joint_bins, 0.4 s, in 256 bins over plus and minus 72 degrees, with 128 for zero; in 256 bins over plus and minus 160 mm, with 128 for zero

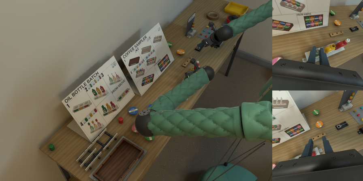R joints 30 83 -59 135 22 -67 -93, 579 -462 204, 61 -21 -76, -33 -94 0, 32. L joints 63 14 -103 115 11 -71 -100, 569 -243 127, 59 -44 -68, -60 -80 0, 13. Torso joints 859. Base. Camera 280 895 1270, 33 -57 -75, -87 -50 -1

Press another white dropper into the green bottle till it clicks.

128 128 128 128 128 128 128 74 130 128 129 130 130 126 128 0 128 128 128 128
